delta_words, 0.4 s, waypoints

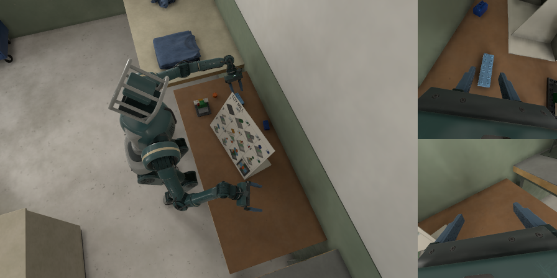R 230 1315 302, 88 48 -7, -8 -1 -100, 110. L 166 1440 1045, 30 70 -65, -91 0 -42, 52. Base. Camera 1503, -1 90 43, 100 2 0

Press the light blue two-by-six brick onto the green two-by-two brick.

R right 0 L right 3 down 10 near 7 ccw 1 B500500500
